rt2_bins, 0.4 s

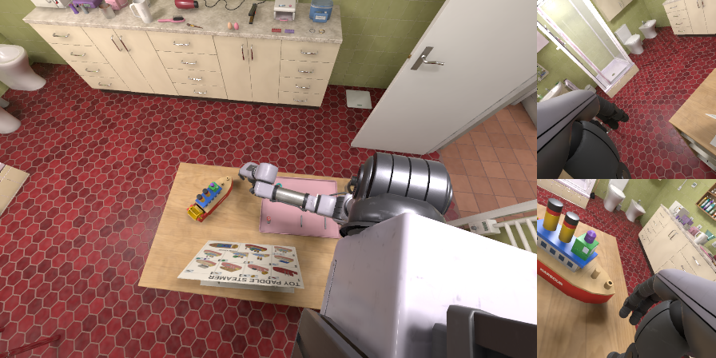R 408 -382 126, 1 -1 -100, 95 -31 1, 42, tips 15 18 124, 23 75 125, 5 76 125, -11 40 66, -27 38 60. L 242 294 698, 0 0 -100, -100 0 0, 96, tips 15 12 123, 26 -105 124, 5 -106 125, -16 -106 122, -40 -102 103. Base. Head -69 65. Camera 181 -56 980, 15 -39 -91, -94 -35 0

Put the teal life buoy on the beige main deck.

0 60 91 91 130 130 71 142 128 128 128 128 128 128 128 128 128 128 128 128 128 128 128 128 128 128 128 128 128 0 128 128 128 128 128 128 128 128 128 128 128 128 128 128 128 128 128 128 128 128
